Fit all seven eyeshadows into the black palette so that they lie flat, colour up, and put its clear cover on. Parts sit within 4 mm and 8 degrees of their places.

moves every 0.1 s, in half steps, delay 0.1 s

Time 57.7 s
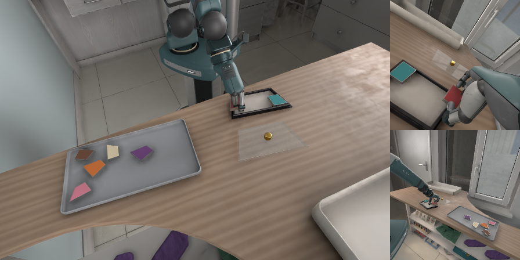C551 R525623376517598502516499401026t516519606i516575607m506544567e481518468

R518514509
hold
hold
hold
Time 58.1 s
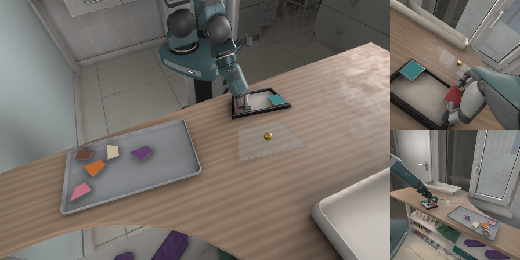C551 R528625378518598503519499402026t516519606i516575607m506544567e482518466

R502500500500500500500
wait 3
R498504500
R498510500
R500514500
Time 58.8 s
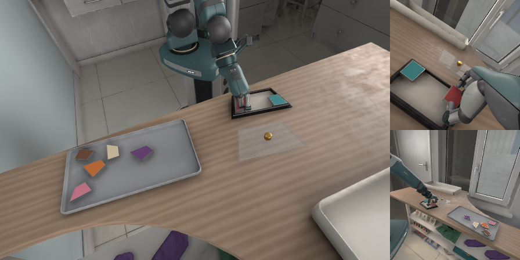C551 R528626378518598503519499402026t516519606i516575607m506544567e482518466

R500514500
R498510498
R496506498
hold
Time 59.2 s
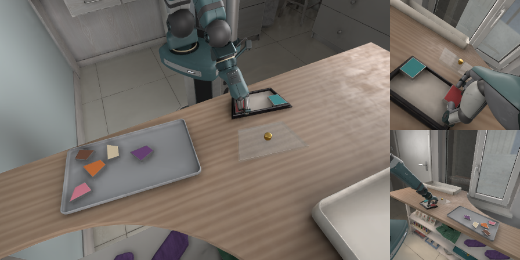C551 R528628377518598503519499402026t516519606i516575607m506544567e483519464

hold
R500500500
hold
hold
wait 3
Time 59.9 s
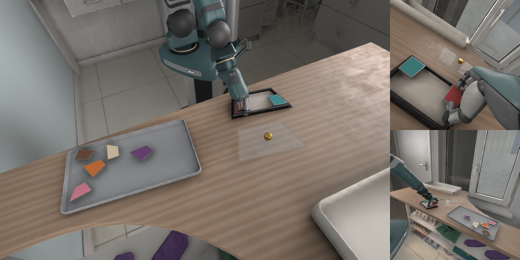C551 R528629377517598503519499402026t516519606i516575607m506544567e483519463

Rt500501500i500499500
Rt500499500i500499500
Rt499498501i500502500
Rt499497501i500503500
Rt500497501m500500502
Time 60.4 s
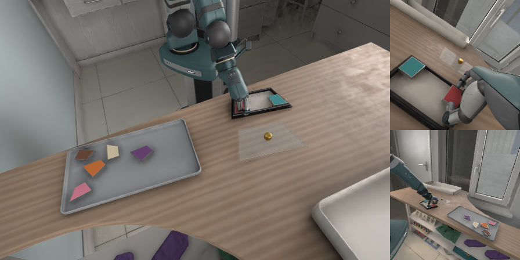C551 R528629377517598503519499402027t516518607i516576607m506544567e483519463

Rm500500505
Rt500499500m500500506
Rm500500505
hold
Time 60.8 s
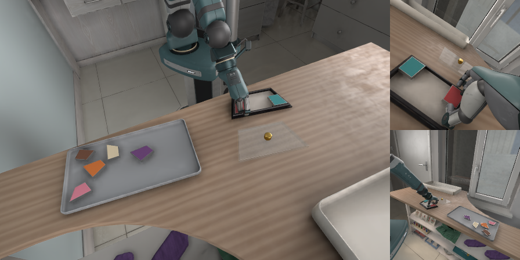C551 R528629377517598503519499402031t516515608i516578607m506543571e483519463

hold
R486484493498500504500t500501500i500499500m500500501
R471468485498500506500t500503500i500497499m500500499
R445456471494500510500t500501500i500499500m500500501
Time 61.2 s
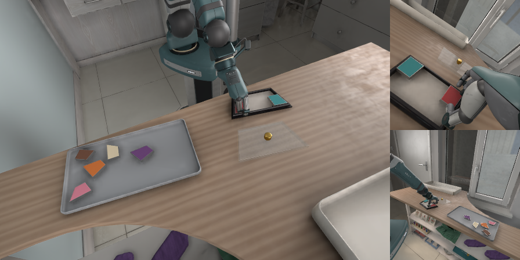C551 R526627376516599502519499402030t516516608i516577607m506543574e483519464

R422456460491500516500t500502500i500497500m500500499
R402466451491498520500t500499500i500500501m500500501
R392476445491498522500t500501500i500497500m500500499
R388490443491498524500t500501499i500501500m500500501
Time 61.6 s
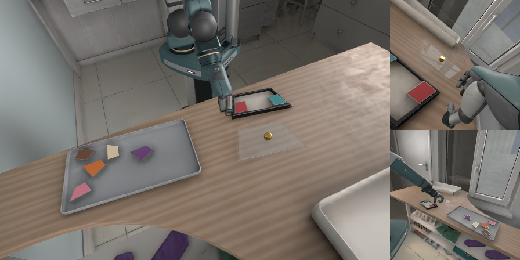C551 R513620369507600497520496402027t516517608i516575607m506543573e480518468

R387496441493498526500
R385500441493496526500i500501500
R383500441493496526500
R382502443495494526500
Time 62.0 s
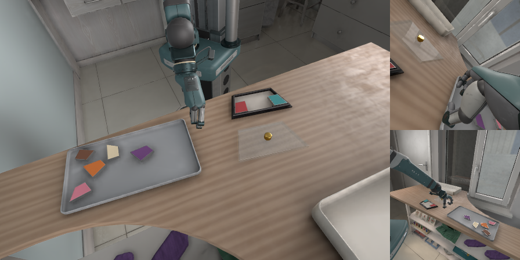C551 R488618356489599491523494403027t516518607i516576607m506543574e478519462

R384502443497494526500
R390508447497494526500
R400516451497492524500
R416524460497494520500
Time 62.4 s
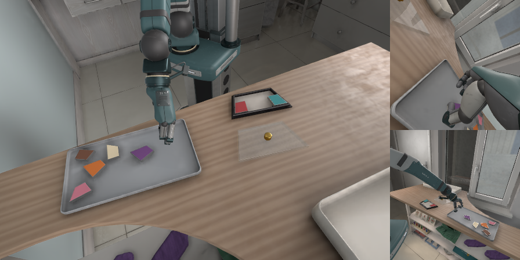C551 R466619344472595488528497404027t516518607i516576607m506543574e475521453

R431528467499494516500
R449526476499496512500
R463520482500498508500
R480512491
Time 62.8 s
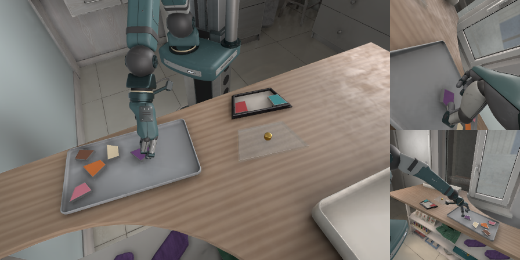C551 R453624338463592487532499405027t516518607i516576607m506543574e471525444

R492504498500498502500
hold
hold
R500500502498500500500
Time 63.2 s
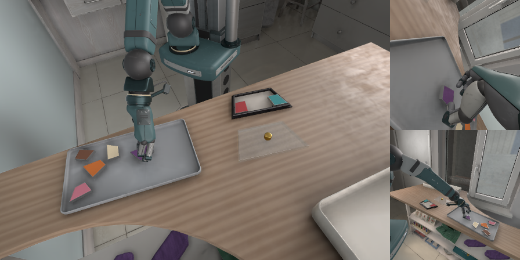C551 R451625337462591487532500405027t516518607i516576607m506543574e471526442

hold
hold
hold
R498512500
R498522500
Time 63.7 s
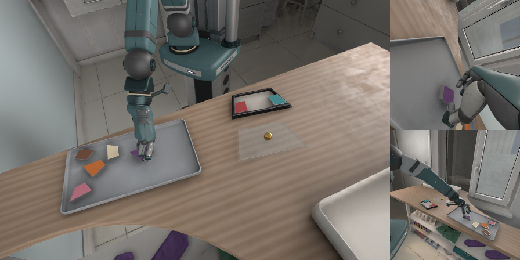C551 R451625337461591486532499405027t516518607i516576607m506543574e471526442

R498524500
R498518500500502498500
R498510500503514488500
R496504498507526476500
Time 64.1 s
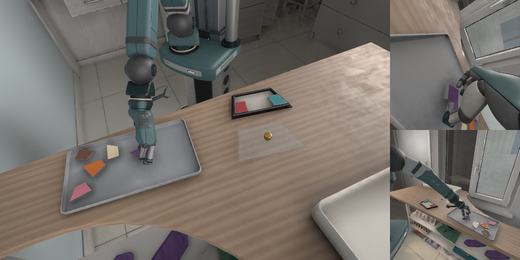C551 R451629337462591486532499405027t516518607i516576607m506543574e470527440

R494498496507536468500
R494498494504542466500
R494498496502544466500
R494500498499544468500
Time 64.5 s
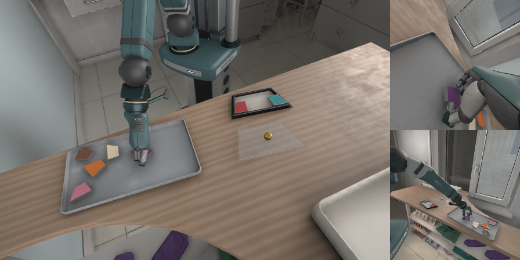C551 R451630337479598497509499400027t516518607i516576607m506543574e469528438

R492500498497544468500
R492500500495546468500
R492500500491546470500
R492500500487544469500
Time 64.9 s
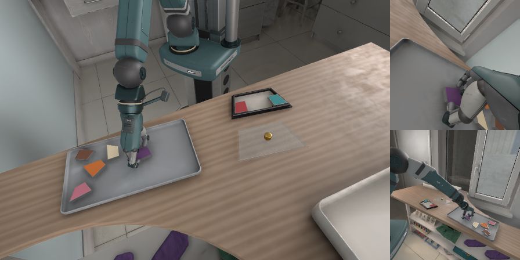C551 R450630336502600499476500403027t516518607i516576607m506543574e468528437

R494500502485544469500
R494500502483544469500
R492500502481542471500
R492502504479538473500
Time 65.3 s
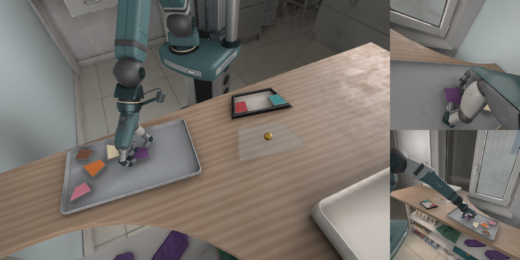C551 R450630336521597486447499415027t516518607i516576607m506543574e467528439

R494502504481530477500
R498500502487520483500
R500498500496506496500
R500496500504494504500
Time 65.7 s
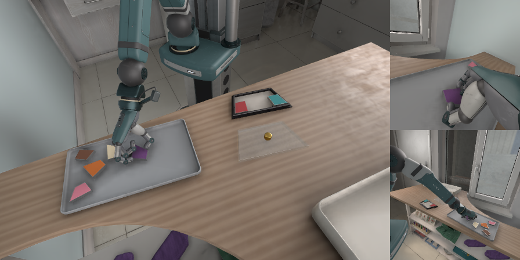C551 R449630336532589468429500429027t516518607i516575607m506543574e467527440

R500486500508490508500
R500480500508490508500
R502482500
hold
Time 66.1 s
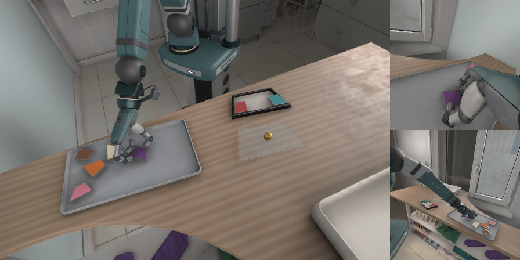C551 R449627336530592473433500426027t516518607i516575607m506543574e467526441

hold
hold
R498500498502488510500t501501500i500499500
R496500498505476522500t500504499i500497499m500500498
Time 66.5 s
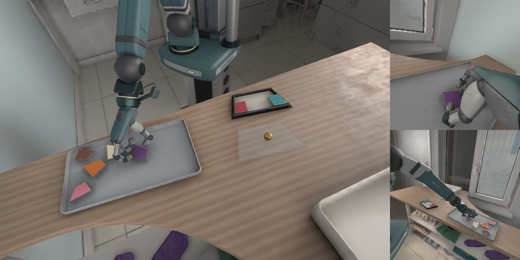C551 R449626336529592474434499425027t516518607i516575607m506543574e468526442

R494500500507466530500t500501500i500499500m500500499
R494500500508462534500t500503500i500497500m500500499
R494498500508460536500t500499500i500500501m500500501
R494500498508458538500t500502500i500497500m500500499
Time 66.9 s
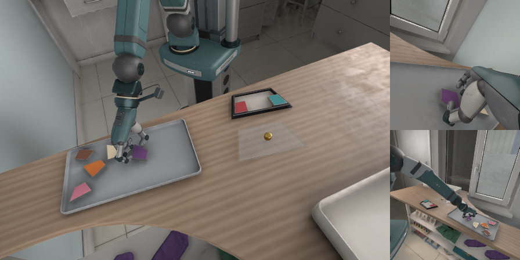C551 R448627336513598484456491411023t516521606i517573607m506543573e467526441

R494500500508458538500t500499500i500499500m500500501
R494500500508458538500t501502499i501497499m500500499
R494498500506460536500t501500500i500501500m500500501
R494500500506460536500
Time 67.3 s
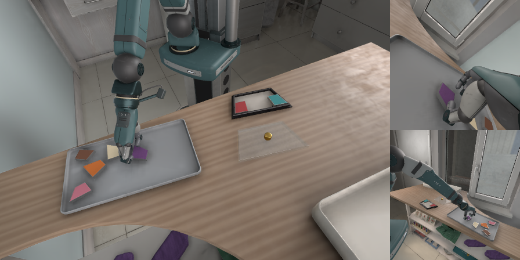C551 R445627336489599490487489401021t516522606i517571607m506543573e468527441

R494500500508458538500
R494500500508458538500
R496500500506462534500
R496504502507468530500
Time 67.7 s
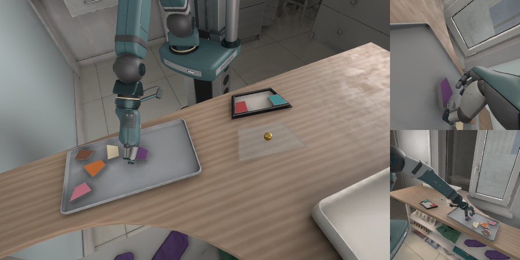C551 R443626336466593488519494402022t517521606i517572607m506543574e468527440

R498514502505480518500
R498522502
R500518502502510490500
R502506506505524478500
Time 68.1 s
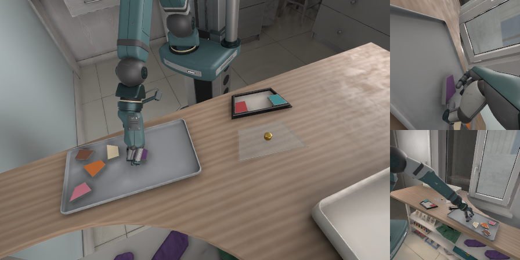C551 R442629336458590487530500405022t517521606i517572607m506543574e468527439

R504500508505532470500
R504500510505536468500
R506500510504540466500
R506498510499540468500
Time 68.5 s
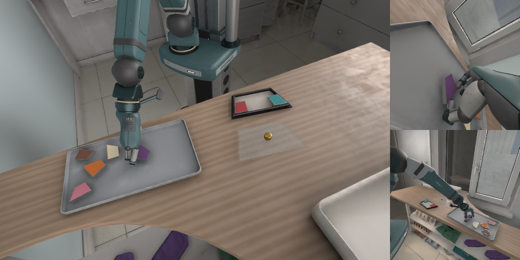C551 R444630338476597498507500400022t517521606i517572607m506543574e467528439

R508498510497540468500
R508500510495540470500
R508500508493540470500
R508500508491540470500
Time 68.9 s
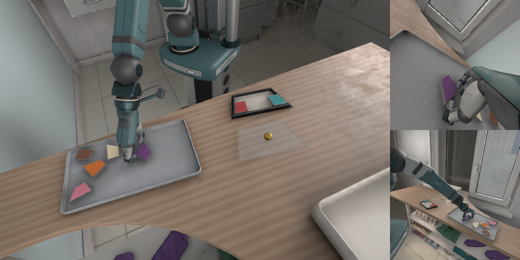C551 R446630340498600499478499402022t517521606i517572607m506543574e467527440

R510500508489540469500
R510500506487540471500
R512502507485538471500
R512500507481538471500
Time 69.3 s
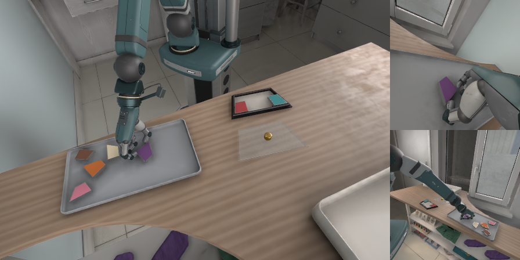C551 R449630341518598489451499413022t517521606i517572607m506543574e468526442

R512500507479538471500
R510502504477536471500
R510502502473532473500
R510502502471528475500
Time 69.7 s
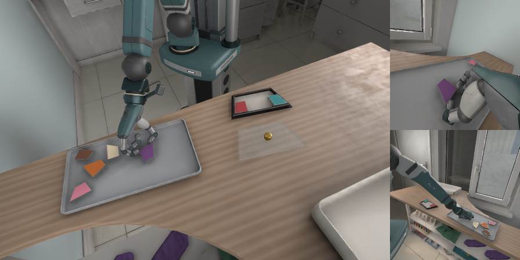C551 R452630342532589468430500429022t517521606i517573607m506543574e468525444

R508502502477522479500
R504502502485514485500
R500498500494504496500
R498494500504496504500
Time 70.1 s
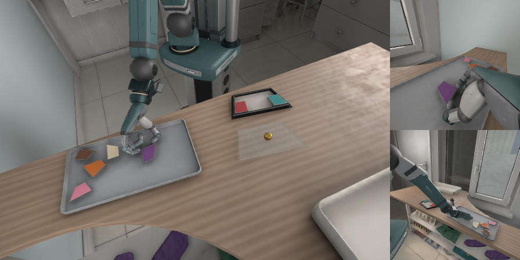C551 R454630341537579451421500439022t517521606i517573607m506543574e469525444

R498486500508494506500
R498480500506496504500
R498484500504498502500
hold
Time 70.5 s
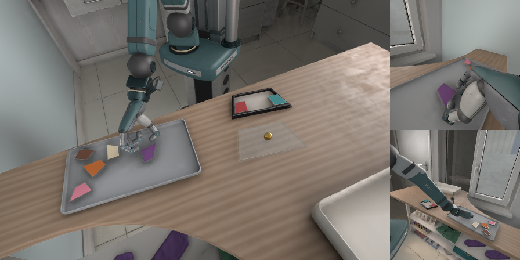C551 R453627341536582455423499437022t517521606i517573607m506543574e469524446

R500498500
hold
hold
hold
R502500496503488512500t499493502i499507502
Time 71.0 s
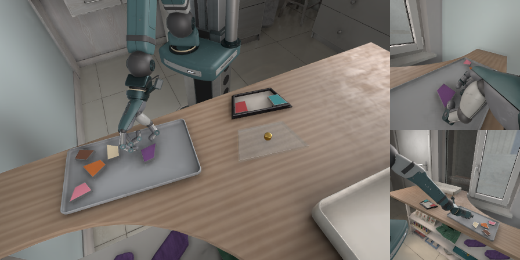C551 R453626342536582456423500436022t517521606i517573607m506543574e469524447

R504500494507474526500
R504498492508464536500
R504498492510460541500
R506498492512458543500
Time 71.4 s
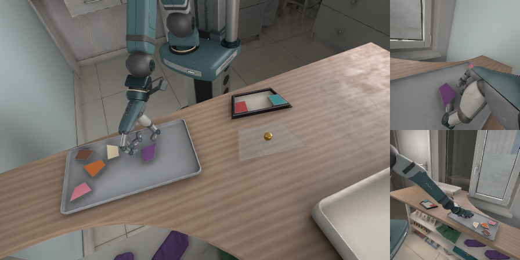C551 R453627341529589464434491425032t516515608i516579609m506543574e469524446

R508498490510458543500
R508498490510456545500
R506500492510456545500
R506500492510456543500
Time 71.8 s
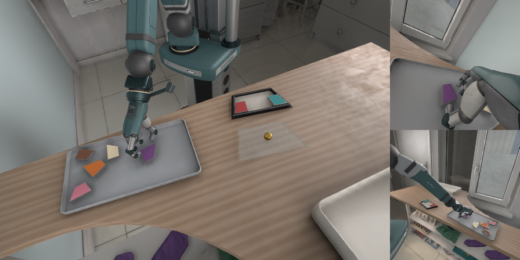C551 R454626340508597477464481409032t516514608i516579609m506543574e470524445

R508500492510456543500
R508498492510456543500
R508500492508456542500
R508500492508456542500
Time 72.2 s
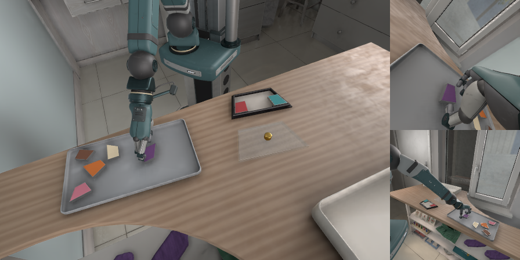C551 R454627338484597483500483402032t516514608i516579609m506543574e471525444

R508500492508456542500
R508500494506458540500
R506504496506462536500
R504512498505474524500
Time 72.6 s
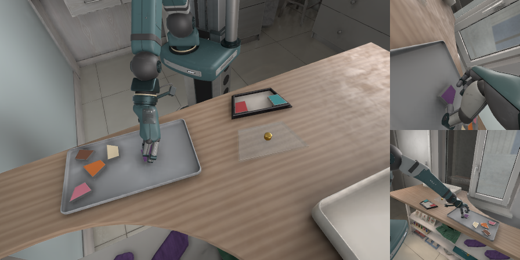C551 R455626337461590479534493406032t516514608i516579609m506543574e472525443

R502520498501486512500
R502514500500496504500
R500506500
R500500500500500500500
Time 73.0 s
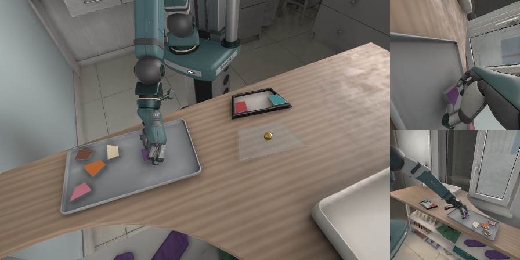C551 R455629336454585475546499411032t516514608i516579609m506543574e472526441

hold
Rt500504498i500495498
Rt501505498i501495498
hold
Rt500501500i500499500
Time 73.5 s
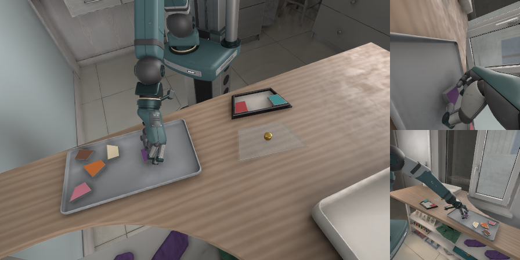C551 R455629336454585475546500411028t516517607i516576608m506543574e472526441

Rt500502500i500498500m500500498
Rm500500497
R500500500500502498500m500500497
R498500500505512488500t500502499i500498499m500500497
R498498498511524476500m500500497
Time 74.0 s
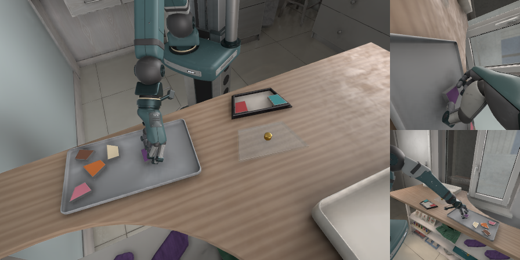C551 R455629336454586476545499411026t516519607i516575608m506544571e472526441

R496498498513532469500
R496500498512538464500
R496500500508542464500
R496500500506544464500
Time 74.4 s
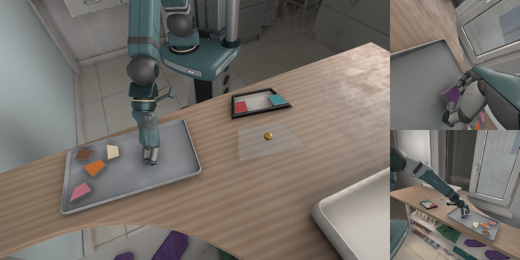C551 R455629336471596493522499403026t516519606i516575607m506544569e471527439

R496500500504544466500
R496500500501544468500
R496502500497544468500
R496502500495544468500
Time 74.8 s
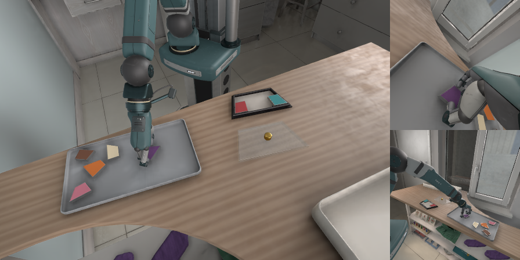C551 R456629337494600500491499400026t516519606i516575607m506544568e470528438

R496502502491544470500
R496502502489542469500
R498502502491536476500t500502500
R498502502493526482500
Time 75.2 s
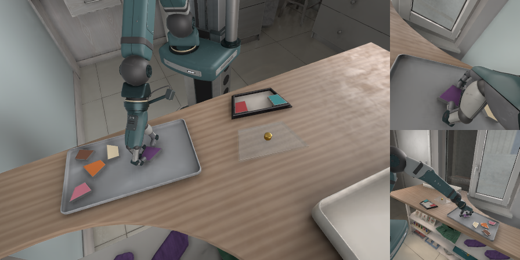C551 R456629336515599492461499408024t516520606i517573606m506544568e469527439

R498502502496514490500i500499501
hold
R500502500500500500500t500502500i500498501
R500502500
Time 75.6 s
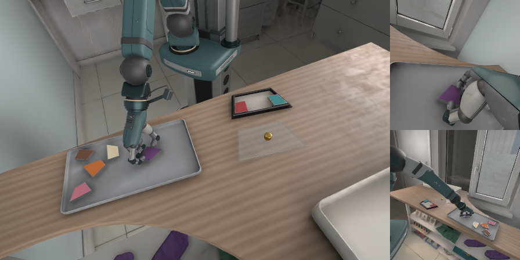C551 R456629337521597488452500412022t516521606i517571607m506544568e469527440

hold
Rt500499500i499502501m500500501
Rt500496502i499506502m500500504
Rt500493502i499509502m500500506
Ri499509503
Ri499508503
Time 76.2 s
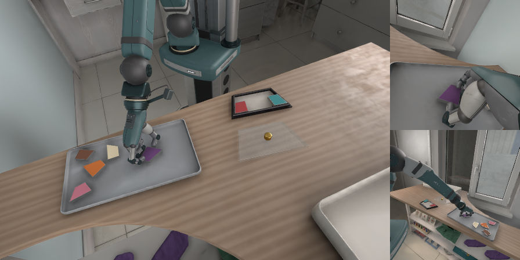C551 R456629337521597488452499412028t516517608i517574607m506543573e469527440

Ri499507502
Ri498507502
hold
R504506498
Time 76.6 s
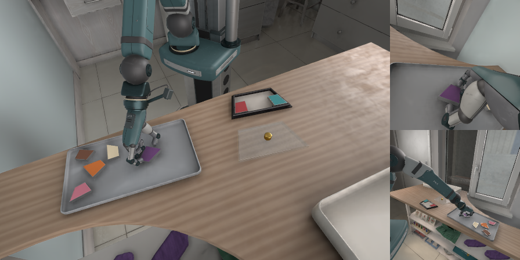C551 R456629336520597488453499412033t516515608i516581609m506543574e469527440

R506506498
Ri500497500
hold
Ri500496499
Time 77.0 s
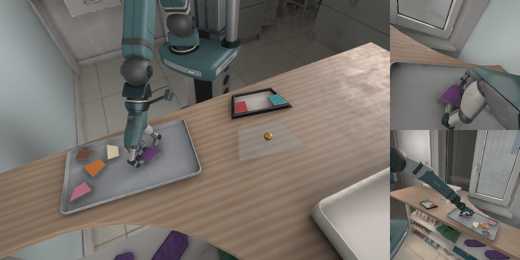C551 R456629336521597489453500412034t516515608i515582610m506543574e469527439

Ri500498499
hold
Rt499499501i500500501
hold
R500496500
R500486500
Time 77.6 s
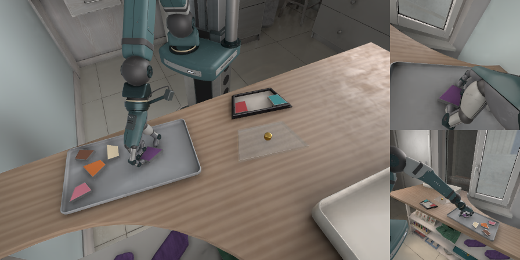C551 R457629336521597489453500412033t515514609i515580610m506543574e469527439

R500480500
R500486500
hold
R500500500
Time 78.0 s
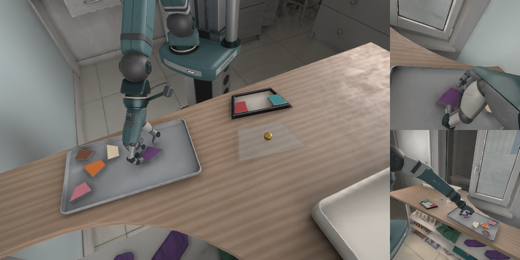C551 R457626336521597489453500412033t515514609i515580610m506543574e470526441

hold
R500500500502496502500t500500499i500500499
R504500498504484510500
R506502496507474518500
R506504496507472518500
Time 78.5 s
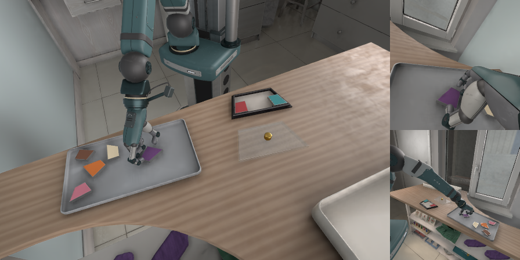C551 R457626336517598492459499409033t515514608i515580609m506543574e470526441

R504508496507478516500
R504512498504486508500
R502512500
R500508500
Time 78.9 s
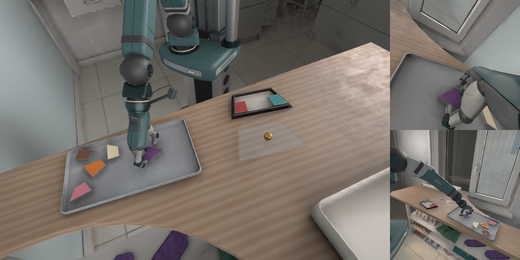C551 R457628336508600497472500404033t515514608i515580609m506543574e470528439

hold
hold
Rt501503498i501497498
Rt501505498i501495498
Ri501495499
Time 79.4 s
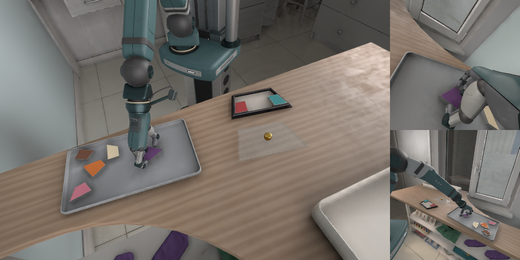C551 R457629336508600497472499404031t516516607i516578608m506543574e470528438

R500500500500500500500t500504500i500498500
Rt500502500i500498500m500500499
Rt500501500i500499500
Ri500497499
Rt500502499m500500497
Ri500496499
R500500502498510494500m500500497
